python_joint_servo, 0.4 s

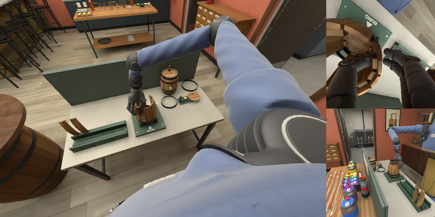R joints 90 41 -108 111 -65 1 51, 672 -137 198, -6 19 -98, -31 93 20, 16, tips 0 -21 176, 15 17 178, -15 17 178. Torso joints 881. Base. Camera 123 -44 890, 54 -31 -79, -50 -87 0
arm.servo_j([1.577, 0.708, -1.880, 1.937, -1.129, 0.015, 0.886])
arm.gripper.move(0.016)
arm.move_thumb(0.000, -0.021, 0.176)
arm.move_index(0.015, 0.017, 0.178)
arm.move_middle(-0.015, 0.017, 0.178)
torso.move(0.881)
base.move(0.000, 0.000, 0.000)

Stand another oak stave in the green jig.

arm.servo_j([1.606, 0.730, -1.864, 1.951, -1.156, 0.045, 0.885])
arm.gripper.move(0.032)
arm.move_thumb(0.000, -0.028, 0.176)
arm.move_index(0.015, 0.027, 0.178)
arm.move_middle(-0.015, 0.027, 0.178)
base.move(0.000, 0.000, 0.001)
